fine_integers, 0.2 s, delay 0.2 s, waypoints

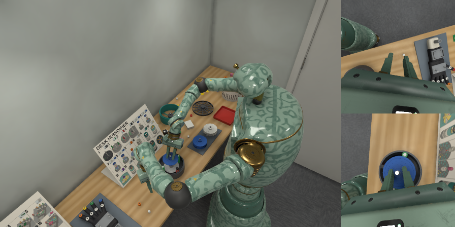R 443 78 117, 5 49 -87, 100 -7 2, 24. L 434 334 214, -22 25 -94, 74 67 1, 28. Base. Camera 132 837 1251, 26 -67 -69, -95 -30 -6
44323,7752,11700,-20104,-18886,-5492,2365,43440,33390,21414,-11373,-25803,-2059,2841,0,0,0

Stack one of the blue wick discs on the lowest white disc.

44259,7760,8539,-20124,-18912,-5508,3,43431,33327,21459,-11348,-25785,-2030,2841,-1,-6,-4
